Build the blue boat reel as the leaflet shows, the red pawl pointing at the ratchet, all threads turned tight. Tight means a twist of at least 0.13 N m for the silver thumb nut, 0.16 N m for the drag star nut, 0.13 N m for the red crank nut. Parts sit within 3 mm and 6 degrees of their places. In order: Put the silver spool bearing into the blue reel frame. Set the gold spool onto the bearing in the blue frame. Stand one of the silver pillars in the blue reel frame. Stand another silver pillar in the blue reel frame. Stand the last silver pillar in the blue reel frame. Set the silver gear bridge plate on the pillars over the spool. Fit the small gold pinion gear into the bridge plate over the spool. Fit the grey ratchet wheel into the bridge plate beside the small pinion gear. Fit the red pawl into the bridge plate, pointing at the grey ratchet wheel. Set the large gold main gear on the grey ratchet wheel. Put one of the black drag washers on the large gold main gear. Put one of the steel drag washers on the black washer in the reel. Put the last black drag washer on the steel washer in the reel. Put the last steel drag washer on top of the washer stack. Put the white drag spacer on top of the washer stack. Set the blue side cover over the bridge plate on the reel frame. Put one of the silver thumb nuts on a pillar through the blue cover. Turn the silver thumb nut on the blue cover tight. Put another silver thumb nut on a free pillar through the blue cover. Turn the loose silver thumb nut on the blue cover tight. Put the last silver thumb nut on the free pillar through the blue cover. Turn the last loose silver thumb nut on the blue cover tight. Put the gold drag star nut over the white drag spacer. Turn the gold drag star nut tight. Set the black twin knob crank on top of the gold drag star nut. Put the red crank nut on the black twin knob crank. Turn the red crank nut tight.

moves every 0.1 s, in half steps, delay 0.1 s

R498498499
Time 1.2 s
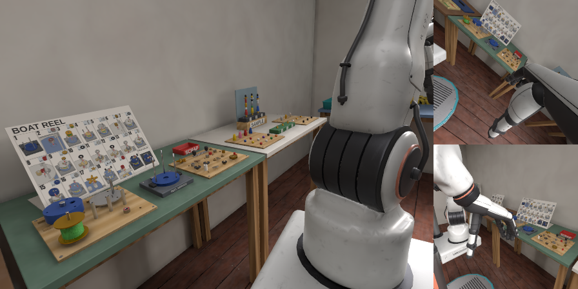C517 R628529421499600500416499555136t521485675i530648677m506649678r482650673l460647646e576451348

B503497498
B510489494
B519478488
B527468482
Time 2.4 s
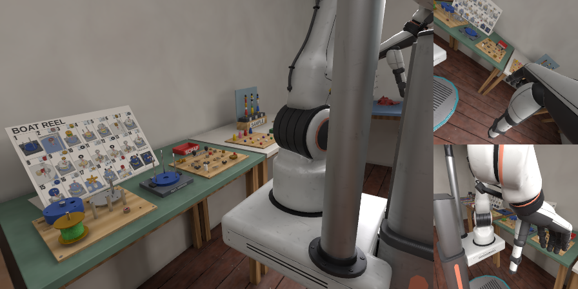C517 R638529462499600499426499567136t521484675i530648677m506649678r482650673l460647646e576451397

hold
hold
hold
hold
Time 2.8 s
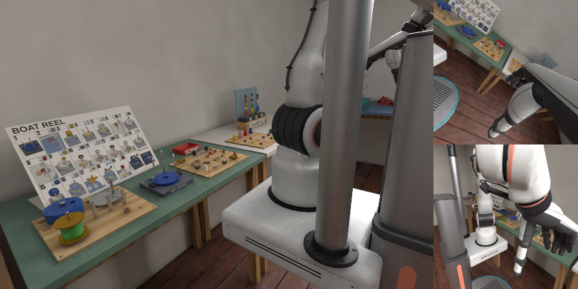C517 R639528462499600500426499567136t521484675i530648677m506649678r482650673l460647646e576451398

hold
hold
hold
hold
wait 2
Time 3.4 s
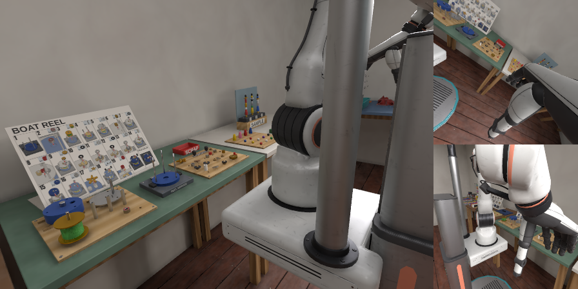C517 R639529462499600500426499567136t521484675i530648677m506649678r482650673l460647646e576451398

Re500510500
Re498518499
Re498522499
R498496501e498522499
Re500526500
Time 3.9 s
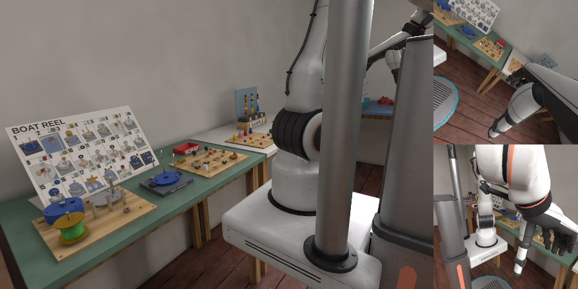C517 R639529462499600500426499567136t521484675i530648677m506649678r482650673l460647646e576456398

Re498530501
R496498499e498532501
Re500536500
Re500540500
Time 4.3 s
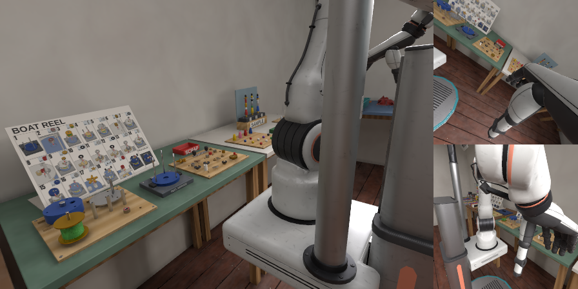C517 R639528462499600500426499567136t521484675i530648677m506649678r482650673l460647646e575463398

Re502542501
Re502542501
Re504542501
Re505542503
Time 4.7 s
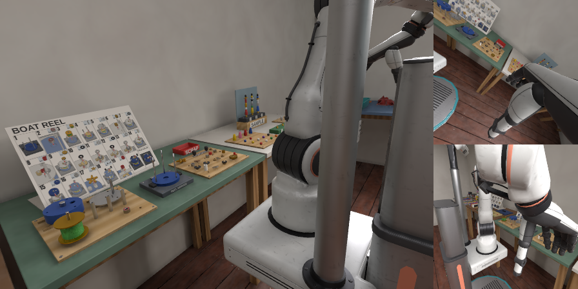C517 R639528462499600500426499567136t521484675i530648677m506649678r482650673l460647646e576472398

Re505542503
Re507544504
Re507544504
Re507544504
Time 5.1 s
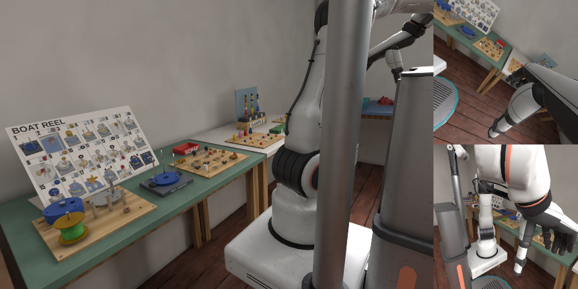C517 R639528462499600500426499567136t521484675i530648677m506649678r482650673l460647646e577481399

Re509544503
Re510544505
Re510544505
Re512546507
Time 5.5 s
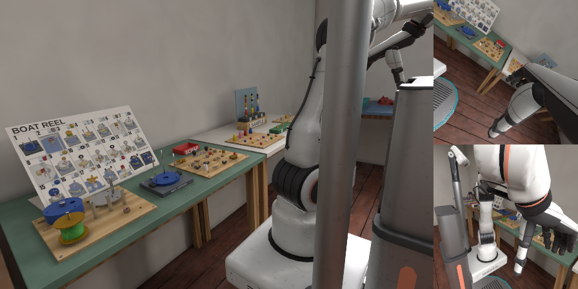C517 R639528462499600500426499567136t521484675i530648677m506649678r482650673l460647646e578491399

Re512542507
Re510534505
R498500499e507526504
Re507520504
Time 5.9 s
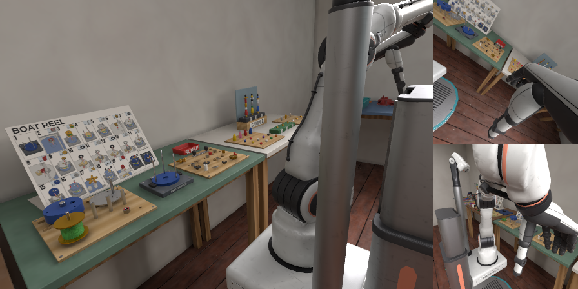C517 R639528462499600500426499567136t521484675i530648677m506649678r482650673l460647646e581499401

hold
R496502501e503512503
hold
hold
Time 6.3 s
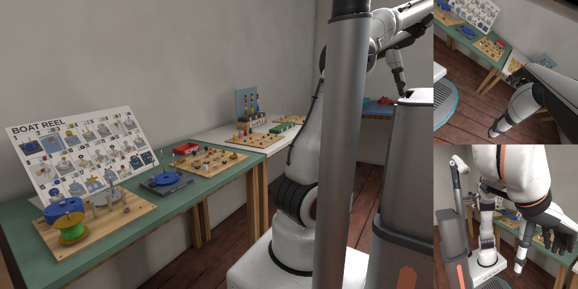C517 R639529462499600500426499567136t521484675i530648677m506649678r482650673l460647646e581501401

R498498499
hold
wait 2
Ri499500500m500497500
Ri497500500m500473498r500485502l500497502
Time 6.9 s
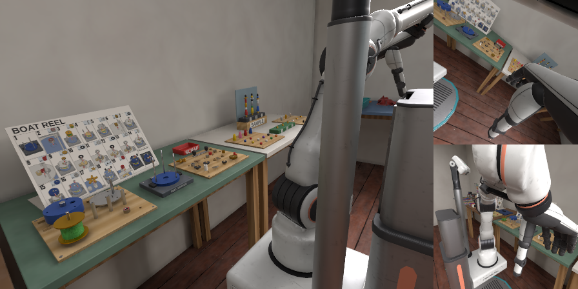C517 R639529462499600500426499567136t521485675i530649677m506649678r482650673l460647646e581501401

Ri494500500m501438479r501441491l502469509
Ri493500499m502424446r502417458l509424494
Rm503447440r503432425l510415454
Rm502479458r502470436l506448436
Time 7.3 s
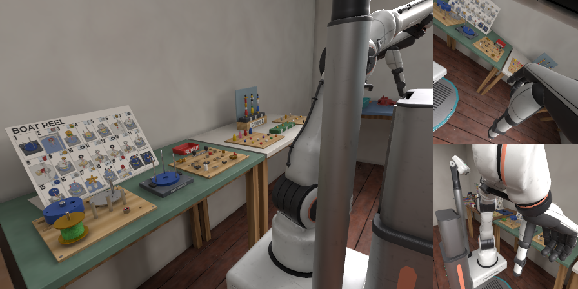C517 R639529462499600500426499567100t521484675i522644678m508566627r484562628l468568636e581501401

Rm501496485l501488453
Rm500498491r501500492l500501479
Ri500501500m500499494r501500497l501501493
R481500506t500506501i500496500m500500495l501500496
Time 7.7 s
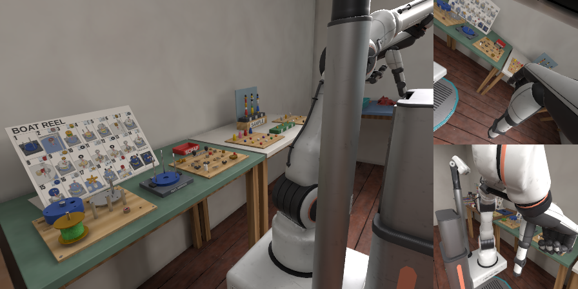C517 R639529462499600500426499567097t521484675i522643678m509561607r486557595l469555587e581501401

R456502513502498499500t500511501i500490500
R427504520503496497500t500513501i500488500
R405504525505494494500t500513500i500489500
R392506530505494496500t500512500i500488500
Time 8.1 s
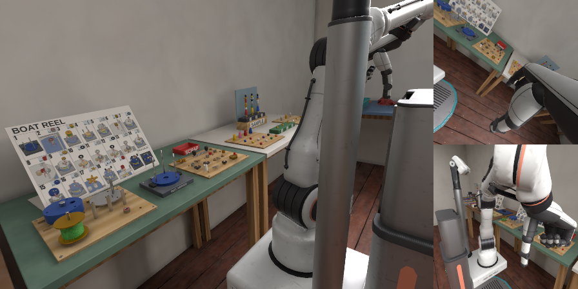C517 R625530467501600501424500565076t522499677i522630678m509562605r486557594l470555585e569497397

R390506531505494496500t500512500i500488500
R390508529506494498500t500513500i500489500
R389508527508494498500t500512500i500488494
R393508526508494498500t500510499i500488488
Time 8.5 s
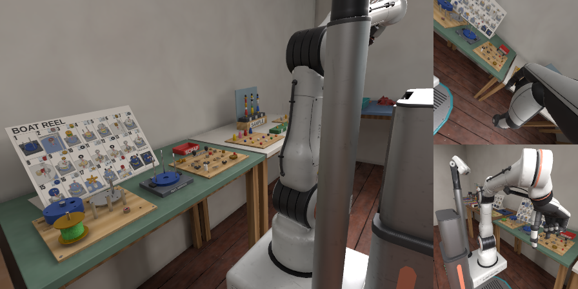C517 R602532473504600505421500562051t522515677i522613677m509562605r486557594l470555585e554495389

R390508525508494498500t500509493i501488480
R389508525508494498500t500510486i502490485
R389510525508494498500t500507486i502490492
R390510523508492500500i501490498
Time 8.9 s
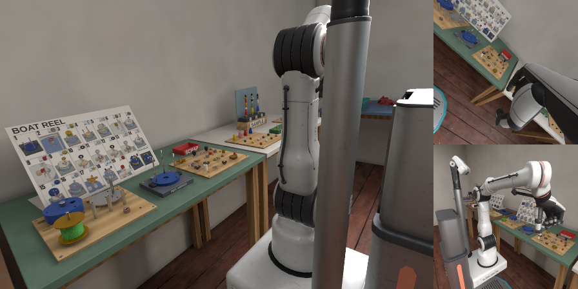C517 R579534479507599508419501558031t522528664i524598657m509562605r486557594l470555585e546495378

R389510521508492500500t501506491i500494500
R387512520508492500500t502511494i500496500
R391512518510492499500t502510496
R392512516510492499500t501508498
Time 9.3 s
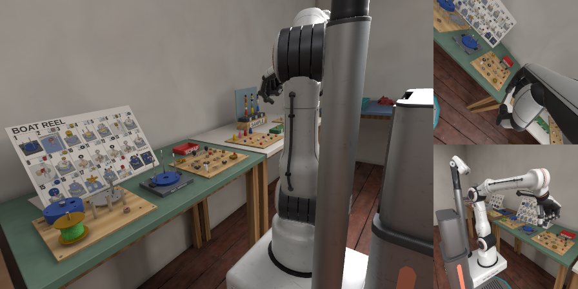C517 R555537484509599513415500553017t524538655i524591657m509562605r486557594l470555585e545497368

R389512515510492499500
R389514515510492499500
R389514513510492499500
R390514508510490499500t500501500
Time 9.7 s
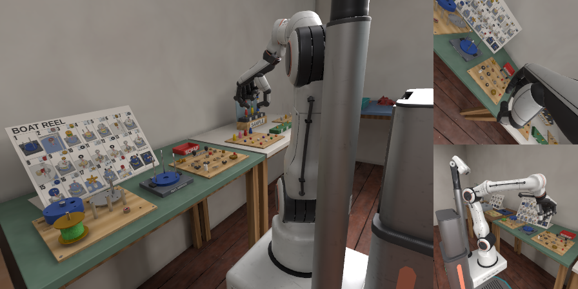C517 R531541487511598519413500549013t524542654i524591657m509562605r486557594l470555585e550498363

R391516506510490499500
R390516504510490499500t500497500i500498499l500500499
R390518502511490501500t501500499i501495498m500500498r500501498l500501498
R389520498511490501500t501500500i501498499m500500501r499500500l500500499
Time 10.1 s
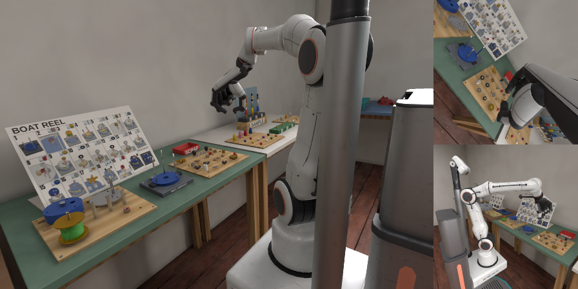C517 R507544489512596525410500543013t524541654i525590656m509562605r486557593l469555584e557497364

R390520496511488501500t501504499i501497499m500500499r500500498l501500498
R391520491512488498500t500501501i499502501m500500501r500500501l501500501
R392522487512488498500
R394524482513488500500m500500501
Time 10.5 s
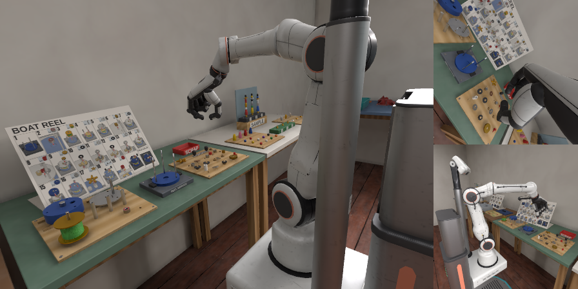C517 R484549487513593533407500536011t525543654i525590656m509562605r486557593l470556584e561496371

R392528476513488500500
R397528471513486500500
R397530464513486500500
R401530457513486500500
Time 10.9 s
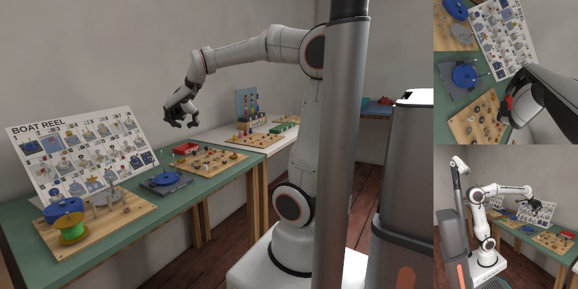C517 R461555481511590542404499527012t524543655i525590657m509562605r486557594l470556585e560495377

R408532451513486500500
R409536442513484500500
R416540436515484500500
R424540429515486500500
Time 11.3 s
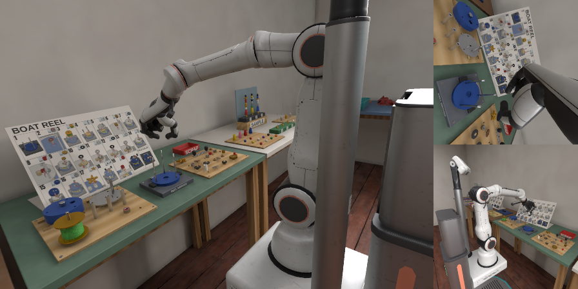C517 R441562470508585552402499518012t524543655i525590657m509562605r486557594l470556585e558495382

R433542422513486502500
R439544416513484502500
R450548411513484500500
R460550408513486500500
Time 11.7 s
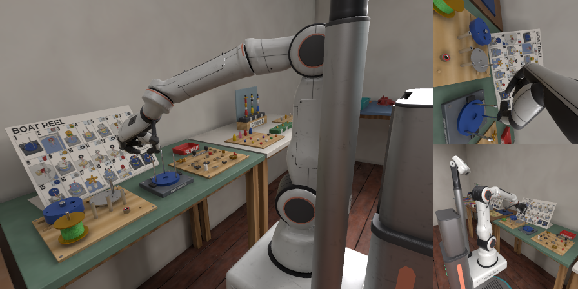C517 R427572452503579561400498507012t524543655i525590657m509562605r486557594l470556585e555495385

R468550407511486503500
R476554407509488502500
R482558407509488502500
R488564412509490502500
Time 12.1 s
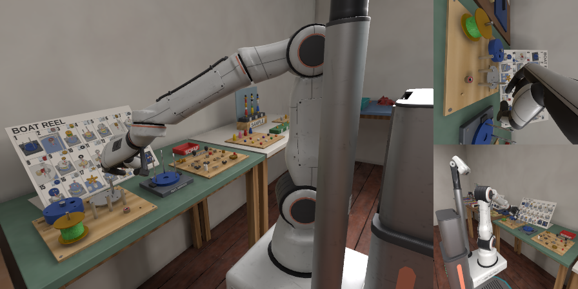C517 R421583432496573568400497498012t524543655i525590657m509562605r486557594l470556585e552495386

R493570421507490502500
R497566442504492501500
R501556468
R501536489
